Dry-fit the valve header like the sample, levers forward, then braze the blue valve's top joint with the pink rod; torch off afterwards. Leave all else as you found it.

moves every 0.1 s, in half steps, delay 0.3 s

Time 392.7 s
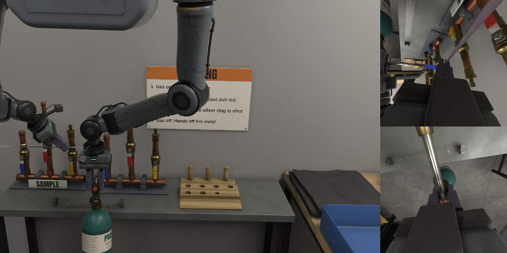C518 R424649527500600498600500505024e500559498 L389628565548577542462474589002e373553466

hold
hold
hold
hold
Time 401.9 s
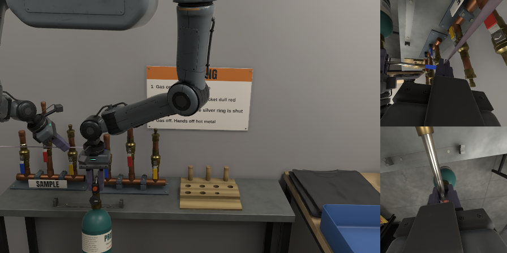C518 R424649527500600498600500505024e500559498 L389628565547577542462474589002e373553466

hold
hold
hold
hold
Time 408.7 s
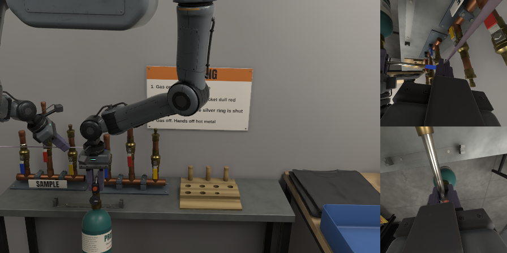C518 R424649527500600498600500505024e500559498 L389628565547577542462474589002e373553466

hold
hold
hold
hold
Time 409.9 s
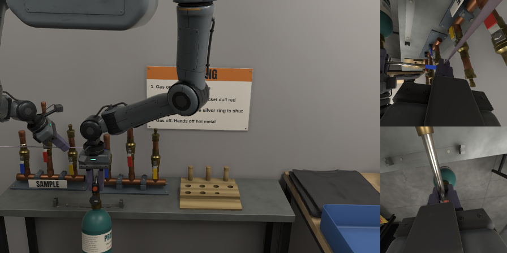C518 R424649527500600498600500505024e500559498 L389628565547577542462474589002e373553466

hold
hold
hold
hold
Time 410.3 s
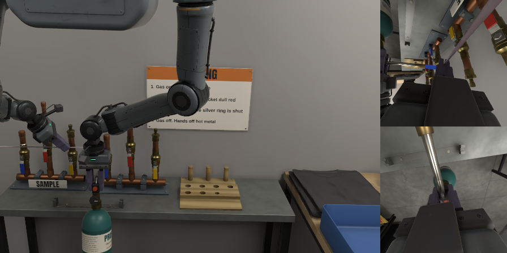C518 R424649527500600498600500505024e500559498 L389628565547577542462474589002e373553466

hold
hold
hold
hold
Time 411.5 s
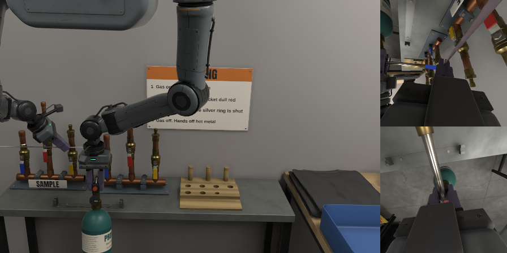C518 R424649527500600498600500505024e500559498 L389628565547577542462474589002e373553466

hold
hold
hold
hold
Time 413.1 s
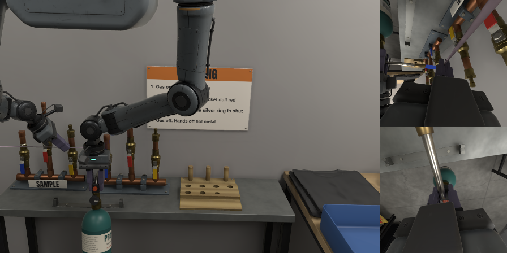C518 R424649527500600498600500505024e500559498 L389628565547577542462474589002e373553466

hold
hold
hold
hold
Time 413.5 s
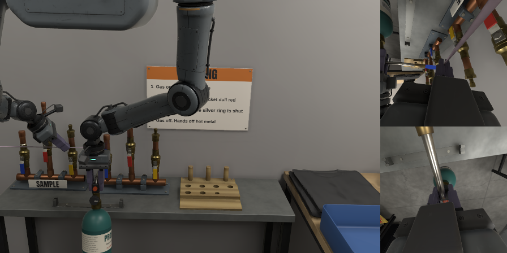C518 R424649527500600498600500505024e500559498 L389628565547577542462474589002e373553466

hold
hold
hold
hold
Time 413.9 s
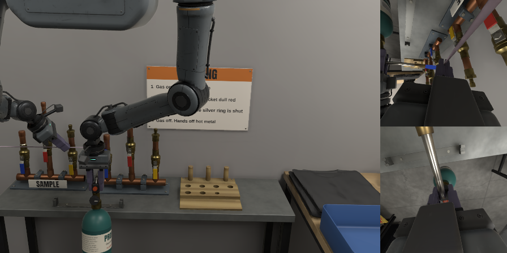C518 R424649527500600498600500505024e500559498 L389628565547577542462474589002e373553466

hold
hold
hold
hold
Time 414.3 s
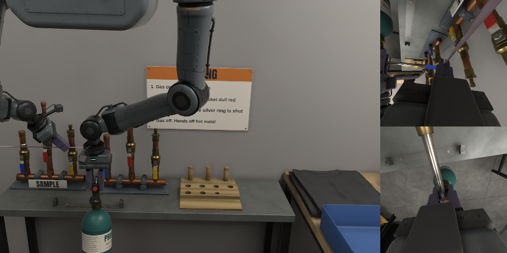C518 R424649527500600498600500505024e500559498 L389628565547577542462474589002e373553466

hold
hold
hold
hold
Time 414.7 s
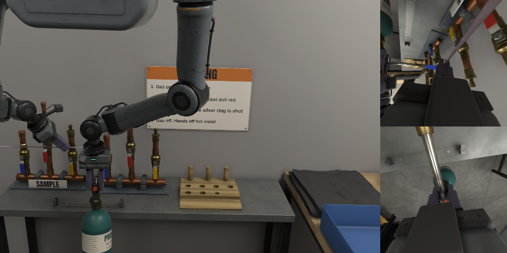C518 R424649527500600498600500505024e500559498 L389628565547577542462474589002e373553466

hold
hold
hold
hold
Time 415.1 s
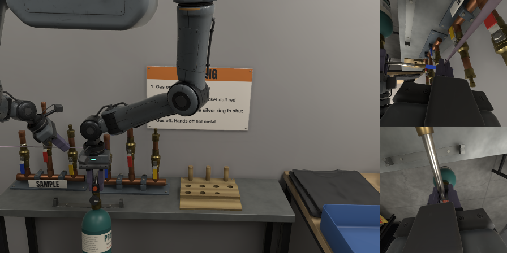C518 R424649527500600498600500505024e500559498 L389628565547577542462474589002e373553466

hold
hold
hold
hold
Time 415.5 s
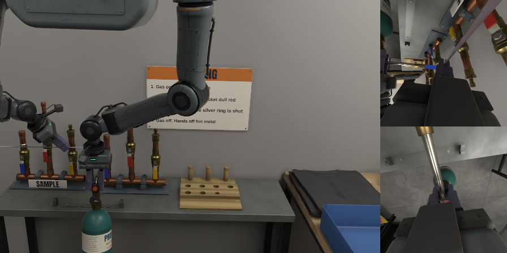C518 R424649527500600498600500505024e500559498 L389628565547577542462474589002e373553466

hold
hold
hold
hold
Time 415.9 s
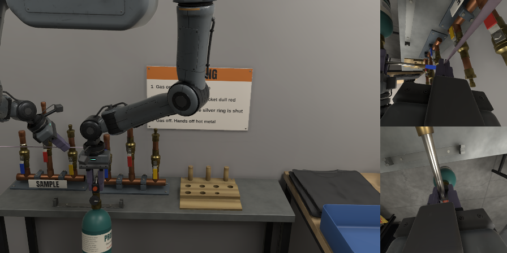C518 R424649527500600498600500505024e500559498 L389628565547577542462474589002e373553466

hold
hold
hold
hold
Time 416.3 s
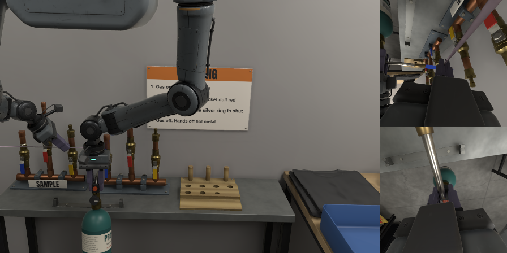C518 R424649527500600498600500505024e500559498 L389628565547577542462474589002e373553466

hold
hold
hold
hold
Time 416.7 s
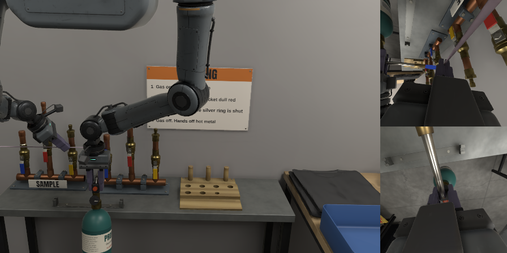C518 R424649527500600498600500505024e500559498 L389628565547577542462474589002e373553466

hold
hold
hold
hold
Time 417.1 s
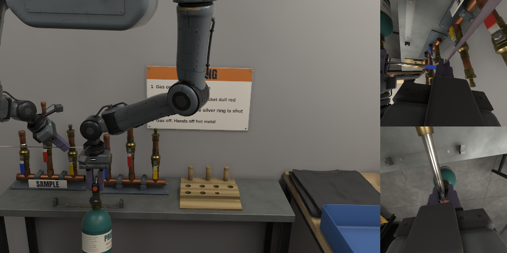C518 R424649527500600498600500505024e500559498 L389628565547577542462474589002e373553466

hold
hold
hold
hold
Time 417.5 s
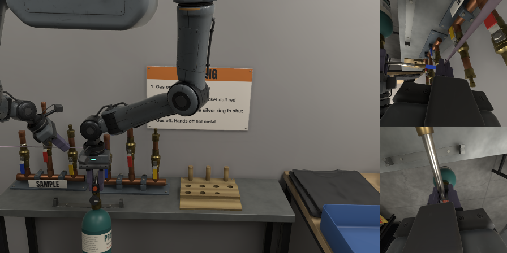C518 R424649527500600498600500505024e500559498 L389628565547577542462474589002e373553466

hold
hold
hold
hold
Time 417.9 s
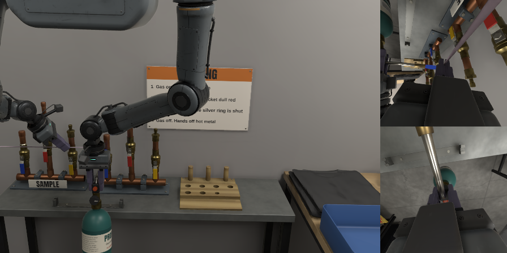C518 R424649527500600498600500505024e500559498 L389628565547577542462474589002e373553466

hold
hold
hold
hold
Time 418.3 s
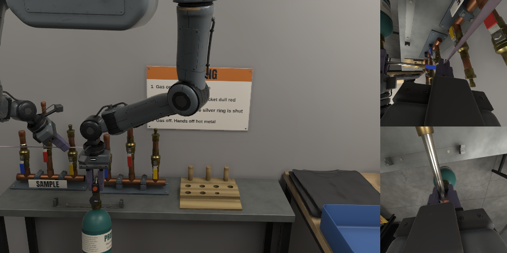C518 R424649527500600498600500505024e500559498 L389628565547577542462474589002e373553466

hold
hold
hold
hold
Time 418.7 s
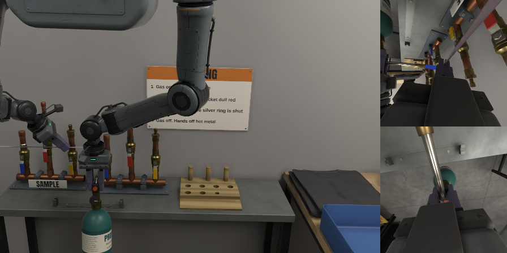C518 R424649527500600498600500505024e500559498 L389628565547577542462474589002e373553466

hold
hold
hold
hold
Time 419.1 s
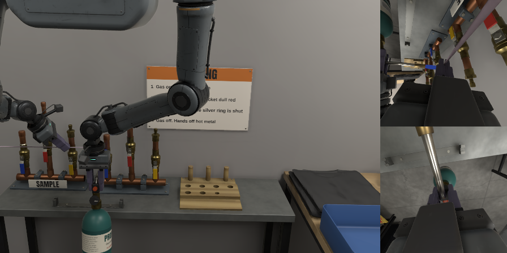C518 R424649527500600498600500505024e500559498 L389628565547577542462474589002e373553466

hold
hold
hold
hold
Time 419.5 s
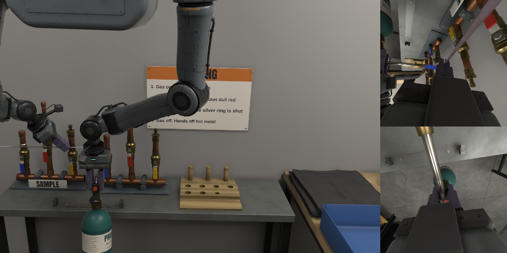C518 R424649527500600498600500505024e500559498 L389628565547577542462474589002e373553466

hold
hold
hold
hold
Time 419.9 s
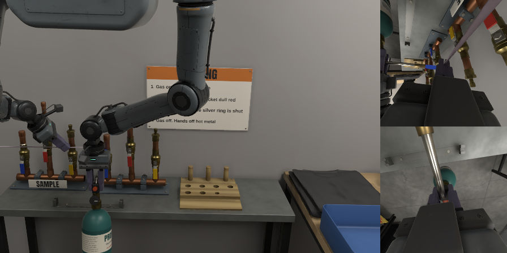C518 R424649527500600498600500505024e500559498 L389628565547577542462474589002e373553466

hold
hold
hold
hold
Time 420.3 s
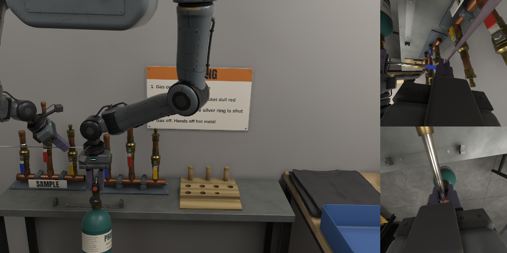C518 R424649527500600498600500505024e500559498 L389628565547577542462474589002e373553466

hold
hold
hold
hold
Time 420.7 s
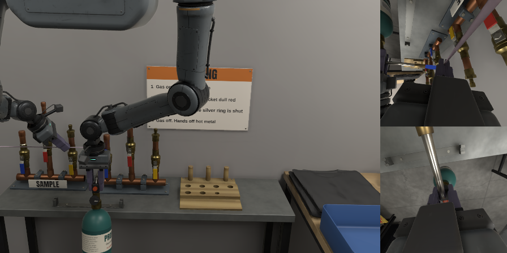C518 R424649527500600498600500505024e500559498 L389628565547577542462474589002e373553466

hold
hold
hold
hold
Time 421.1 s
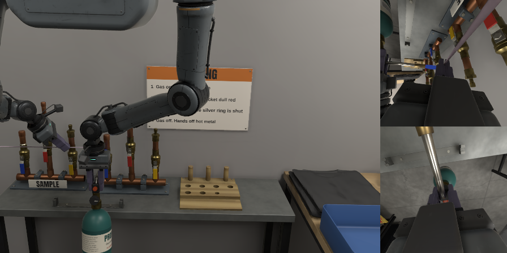C518 R424649527500600498600500505024e500559498 L389628565547577542462474589002e373553466

hold
hold
hold
hold
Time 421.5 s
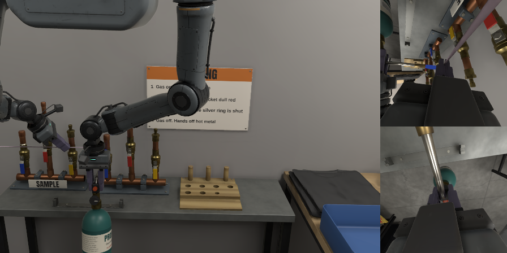C518 R424649527500600498600500505024e500559498 L389628565547577542462474589002e373553466

hold
hold
hold
hold
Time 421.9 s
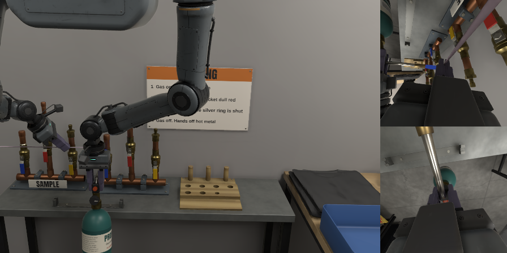C518 R424649527500600498600500505024e500559498 L389628565547577542462474589002e373553466

hold
hold
hold
hold
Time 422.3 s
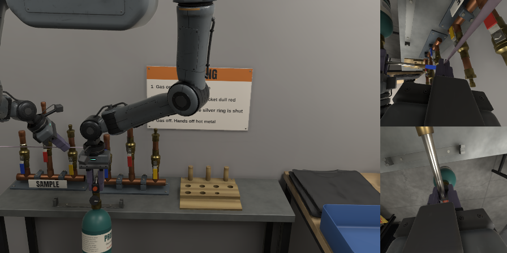C518 R424649527500600498600500505024e500559498 L389628565547577542462474589002e373553466

hold
hold
hold
hold
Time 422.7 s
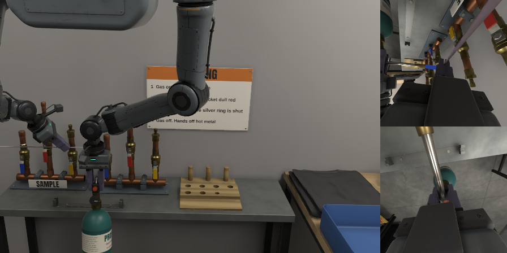C518 R424649527500600498600500505024e500559498 L389628565547577542462474589002e373553466

hold
hold
hold
hold
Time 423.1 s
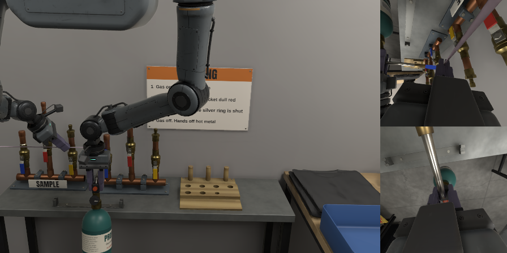C518 R424649527500600498600500505024e500559498 L389628565547577542462474589002e373553466

hold
hold
hold
hold
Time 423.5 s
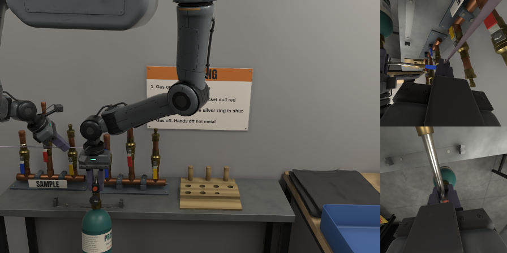C518 R424649527500600498600500505024e500559498 L389628565547577542462474589002e373553466

hold
hold
hold
hold
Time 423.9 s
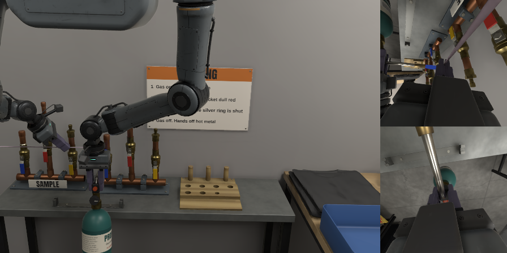C518 R424649527500600498600500505024e500559498 L389628565547577542462474589002e373553466

hold
hold
hold
hold
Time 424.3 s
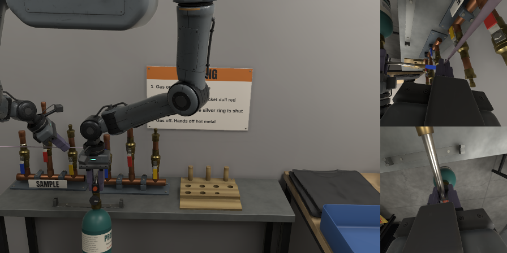C518 R424649527500600498600500505024e500559498 L389628565547577542462474589002e373553466

hold
hold
hold
hold
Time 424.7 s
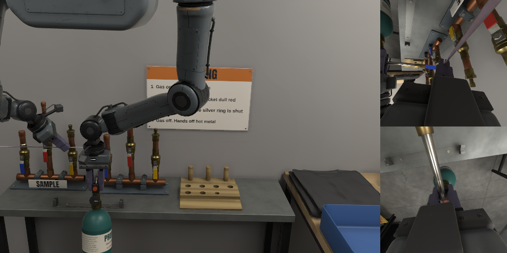C518 R424649527500600498600500505024e500559498 L389628565547577542462474589002e373553466

hold
hold
hold
hold
